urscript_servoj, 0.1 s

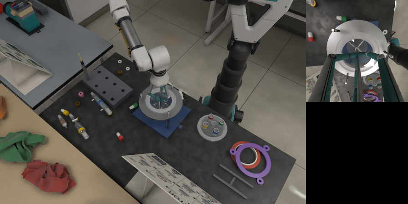R joints 69 82 -93 122 -105 70 99, 321 -330 143, -1 2 -100, -54 84 2, 3, tips 0 -7 199, 7 5 199, -8 4 199. Torso joints 444. Base. Camera 988 -135 1130, -53 -19 -82, -30 95 -2
servoj([1.2016, 1.4375, -1.6309, 2.1232, -1.8365, 1.2270, 1.7273])
rq_move(250)
set_thumb([0.000, -0.007, 0.199])
set_index([0.007, 0.005, 0.199])
set_middle([-0.008, 0.004, 0.199])
set_torso([0.444])
set_base([0.000, 0.000, 0.0000])

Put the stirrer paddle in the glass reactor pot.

servoj([1.2009, 1.4358, -1.6308, 2.1243, -1.8378, 1.2275, 1.7303])
rq_move(251)
set_thumb([0.000, -0.008, 0.199])
set_index([0.008, 0.005, 0.199])
set_middle([-0.008, 0.005, 0.199])
set_base([0.000, 0.000, -0.0002])
